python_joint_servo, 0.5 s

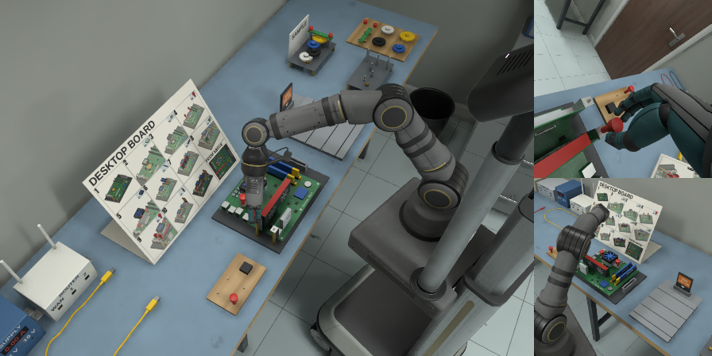R joints -20 34 28 80 22 67 -95, 344 372 125, 1 0 -100, -64 77 -1, 25, tips 12 20 105, 20 58 105, 6 58 105. Torso joints 523. Base. Camera -177 807 1157, 45 -41 -79, -67 -74 0
arm.servo_j([-0.344, 0.600, 0.497, 1.404, 0.392, 1.171, -1.654])
arm.gripper.move(0.025)
arm.move_thumb(0.012, 0.020, 0.105)
arm.move_index(0.020, 0.058, 0.105)
arm.move_middle(0.006, 0.058, 0.105)
torso.move(0.523)
base.move(0.000, 0.000, 0.000)

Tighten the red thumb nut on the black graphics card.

arm.servo_j([-0.599, 1.056, 0.554, 0.646, 0.027, 1.937, -2.211])
arm.gripper.move(0.015)
arm.move_thumb(0.012, 0.026, 0.105)
arm.move_index(0.020, 0.053, 0.105)
arm.move_middle(0.006, 0.054, 0.105)
